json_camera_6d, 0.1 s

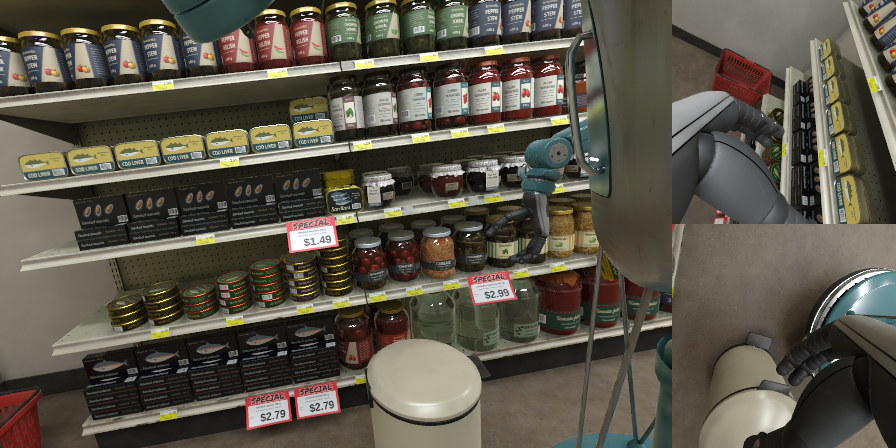R 398 50 759, -69 63 34, 61 77 -19, 61, tips 15 9 125, 21 85 125, 4 85 125. L -102 -364 539, -8 11 99, 81 -57 13, 96, tips 15 12 123, 21 -106 124, 4 -106 125. Camera 872, -12 -97 -23
{"right": {"position": [0.398, 0.050, 0.759], "rotation": [0.384, -0.077, 0.920, 0.609, 0.770, -0.190], "gripper": 0.061, "thumb": [0.015, 0.009, 0.125], "index": [0.021, 0.085, 0.125], "middle": [0.004, 0.085, 0.125]}, "left": {"position": [-0.102, -0.364, 0.539], "rotation": [-0.574, -0.817, 0.045, 0.815, -0.565, 0.130], "gripper": 0.096, "thumb": [0.015, 0.012, 0.123], "index": [0.021, -0.106, 0.124], "middle": [0.004, -0.106, 0.125]}}

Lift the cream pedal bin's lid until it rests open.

{"right": {"position": [0.395, 0.106, 0.746], "rotation": [0.391, -0.073, 0.917, 0.599, 0.777, -0.194], "gripper": 0.062, "thumb": [0.015, 0.008, 0.125], "index": [0.021, 0.085, 0.126], "middle": [0.004, 0.085, 0.125]}, "left": {"position": [-0.102, -0.364, 0.539], "rotation": [-0.574, -0.818, 0.045, 0.815, -0.565, 0.129], "gripper": 0.096, "thumb": [0.015, 0.012, 0.123], "index": [0.021, -0.106, 0.124], "middle": [0.004, -0.106, 0.125]}}
